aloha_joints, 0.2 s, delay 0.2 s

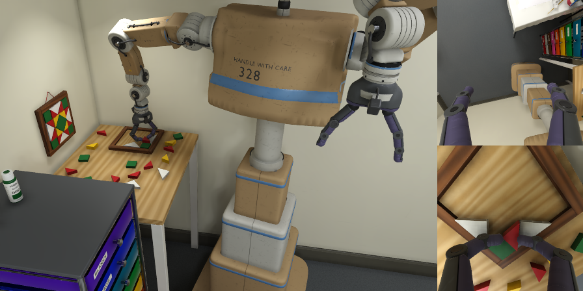R joints -24 85 -89 88 23 -3 -59, -80 -584 29, 0 0 -100, -84 54 0, 21, tips 0 -19 130, 0 19 131. L joints 137 22 -123 85 -84 44 -127, 409 257 480, 0 0 -100, 0 -100 0, 126, tips 0 75 146, 0 -74 147. Torso joints 655. Base. Camera 1058 190 840, -80 -29 -53, -36 93 3
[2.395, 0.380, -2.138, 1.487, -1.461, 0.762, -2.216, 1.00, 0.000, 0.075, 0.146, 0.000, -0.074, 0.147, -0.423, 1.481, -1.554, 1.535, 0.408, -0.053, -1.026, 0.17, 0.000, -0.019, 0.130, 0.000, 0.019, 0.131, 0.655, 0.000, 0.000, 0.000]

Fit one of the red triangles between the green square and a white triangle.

[2.395, 0.380, -2.138, 1.487, -1.461, 0.762, -2.216, 1.00, 0.000, 0.075, 0.146, 0.000, -0.074, 0.147, -0.414, 1.456, -1.546, 1.517, 0.392, -0.061, -1.029, 0.05, 0.000, -0.014, 0.127, 0.000, 0.011, 0.126, 0.655, 0.000, 0.000, 0.000]
